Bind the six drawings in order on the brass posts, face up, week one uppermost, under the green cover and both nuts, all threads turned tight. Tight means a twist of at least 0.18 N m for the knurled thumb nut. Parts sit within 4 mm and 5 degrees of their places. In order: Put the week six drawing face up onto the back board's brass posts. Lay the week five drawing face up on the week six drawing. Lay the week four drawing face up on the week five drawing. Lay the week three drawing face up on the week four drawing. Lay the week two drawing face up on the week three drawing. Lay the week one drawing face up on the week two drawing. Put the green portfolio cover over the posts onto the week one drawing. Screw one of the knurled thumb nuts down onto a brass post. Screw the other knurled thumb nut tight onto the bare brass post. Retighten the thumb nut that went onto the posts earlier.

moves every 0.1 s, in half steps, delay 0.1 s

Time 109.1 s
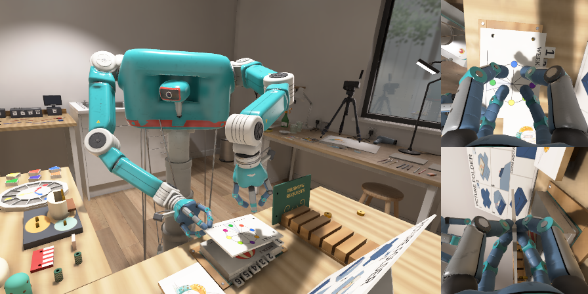C517 R497599389567502426545578543005t500491620i509500619m500509620r490500620e402564452 L528582392519597517598482493025t500519623i519500623m500481623r481500623e548510445

Ri476502481r525502481
Ri476502481r525502481
R499498502500502500500i476502481r525502481
Ri476503481r525503481
R499500502t500515490i476503482r525503481
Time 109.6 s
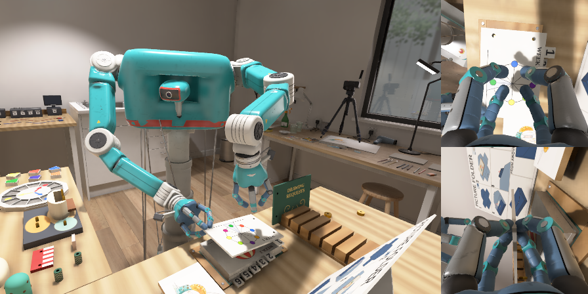C517 R497600390566502425545578543005t500491620i509500619m500509620r490500620e402564452 L528582392519597517598482493025t500519623i519500623m500481623r481500623e548510445

R497502501i476503482r525503481
R499504502i476503481r525503481
R499508502i476503481r525503481
R499510502i476503481r525503481
